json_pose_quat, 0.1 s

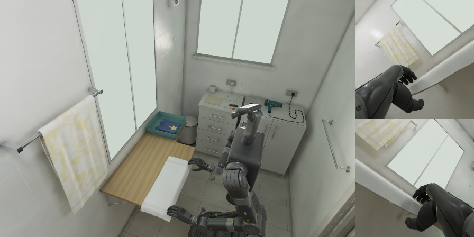R 351 -195 -5, 83 2 -56, 56 1 83, 55, tips 15 11 124, 21 82 125, 4 82 125, -13 82 122, -28 85 110. L 335 242 -4, 83 2 -56, -56 -1 -83, 55, tips 15 -11 124, 21 -82 125, 4 -82 125, -13 -82 122, -28 -85 110. Base. Camera 29 1005 1356, 29 -76 -58, -93 -38 3
{"right": {"position": [0.351, -0.195, -0.005], "rotation": [0.325, 0.617, 0.633, 0.335], "gripper": 0.055, "thumb": [0.015, 0.011, 0.124], "index": [0.021, 0.082, 0.125], "middle": [0.004, 0.082, 0.125], "ring": [-0.013, 0.082, 0.122], "little": [-0.028, 0.085, 0.110]}, "left": {"position": [0.335, 0.242, -0.004], "rotation": [0.338, -0.631, 0.617, -0.327], "gripper": 0.055, "thumb": [0.015, -0.011, 0.124], "index": [0.021, -0.082, 0.125], "middle": [0.004, -0.082, 0.125], "ring": [-0.013, -0.082, 0.122], "little": [-0.028, -0.085, 0.110]}, "base": [0.000, 0.000, 0.000]}

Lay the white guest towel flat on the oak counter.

{"right": {"position": [0.364, -0.195, -0.006], "gripper": 0.056, "thumb": [0.015, 0.012, 0.124]}, "left": {"position": [0.350, 0.242, -0.004], "rotation": [0.337, -0.631, 0.617, -0.328], "gripper": 0.056, "thumb": [0.015, -0.012, 0.124]}}
